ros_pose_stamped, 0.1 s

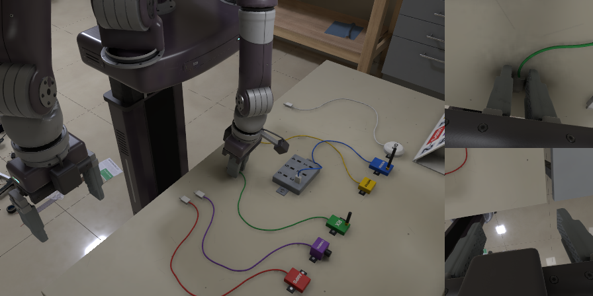R 239 -500 226, 0 0 -100, 0 -100 0, 94. L 259 -86 14, -17 -1 -99, 5 -100 0, 20. Base. Camera 678 -666 717, -47 58 -66, 78 63 0
right_pose: {position: {x: 0.2390, y: -0.4996, z: 0.2264}, orientation: {x: -1.000, y: 0.000, z: 0.001, w: 0.001}}
right_gripper: {position: 0.0940}
left_pose: {position: {x: 0.2591, y: -0.0861, z: 0.0143}, orientation: {x: 0.996, y: 0.026, z: -0.086, w: 0.002}}
left_gripper: {position: 0.0201}
base: {forward: 0.0000, left: 0.0000, turn_left: 0.000}

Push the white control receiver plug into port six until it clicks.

right_pose: {position: {x: 0.2391, y: -0.4996, z: 0.2264}, orientation: {x: -1.000, y: 0.000, z: 0.001, w: 0.001}}
left_pose: {position: {x: 0.2593, y: -0.0860, z: 0.0135}, orientation: {x: 0.996, y: 0.026, z: -0.086, w: 0.002}}
left_gripper: {position: 0.0003}
base: {forward: -0.0001, left: 0.0000, turn_left: 0.000}
